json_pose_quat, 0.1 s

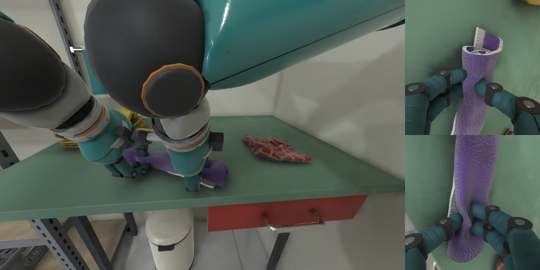R 443 7 897, 61 -8 -79, 78 -10 62, 7, tips 0 -20 145, 12 5 146, -12 3 147. L 471 139 895, 61 -11 -79, 78 -12 62, 9, tips 0 11 144, 12 -15 146, -12 -16 146. Base. Head 0 24. Camera 200 -1 1074, 91 0 -41, 0 -100 0
{"right": {"position": [0.443, 0.007, 0.897], "rotation": [0.248, 0.710, 0.623, 0.215], "gripper": 0.007, "thumb": [0.000, -0.020, 0.145], "index": [0.012, 0.005, 0.146], "middle": [-0.012, 0.003, 0.147]}, "left": {"position": [0.471, 0.139, 0.895], "rotation": [0.252, 0.719, 0.613, 0.209], "gripper": 0.009, "thumb": [0.000, 0.011, 0.144], "index": [0.012, -0.015, 0.146], "middle": [-0.012, -0.016, 0.146]}, "base": [0.000, 0.000, 0.000], "head": [-0.002, 0.418]}

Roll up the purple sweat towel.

{"right": {"rotation": [0.248, 0.710, 0.624, 0.214], "gripper": 0.001, "thumb": [0.000, -0.010, 0.142], "index": [0.012, -0.004, 0.142], "middle": [-0.012, -0.007, 0.142]}, "left": {"position": [0.472, 0.140, 0.895], "rotation": [0.252, 0.719, 0.614, 0.208], "gripper": 0.000, "thumb": [0.000, 0.004, 0.141], "index": [0.012, -0.011, 0.144], "middle": [-0.012, -0.010, 0.144]}, "base": [0.000, 0.001, -0.001]}
